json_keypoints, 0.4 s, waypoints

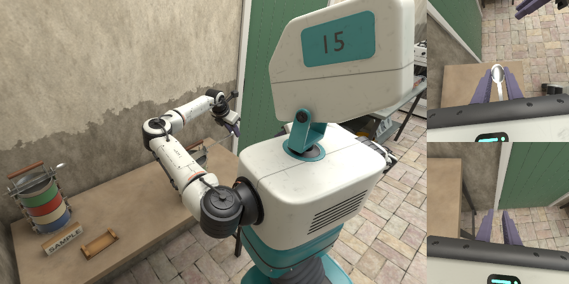R 515 -360 154, 67 0 -75, 0 -100 0, 22. L 542 -104 228, 17 -51 -84, -95 -31 0, 29. Base. Camera -259 423 831, 73 -38 -57, -45 -89 2
{"right": {"points": [434.7, -360.4, 243.6, 514.4, -339.0, 154.0, 514.6, -380.8, 153.9]}, "left": {"points": [522.1, -42.4, 329.1, 519.3, -111.5, 228.1, 565.5, -96.5, 228.3]}, "base": [0.0, 0.0, 0.000]}

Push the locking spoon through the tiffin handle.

{"right": {"points": [434.5, -360.1, 243.7, 514.2, -338.8, 154.1, 514.4, -380.5, 154.0]}, "left": {"points": [489.5, 60.5, 329.9, 500.0, -4.3, 228.9, 519.5, 2.1, 229.0]}, "base": [-0.2, 0.0, 0.000]}
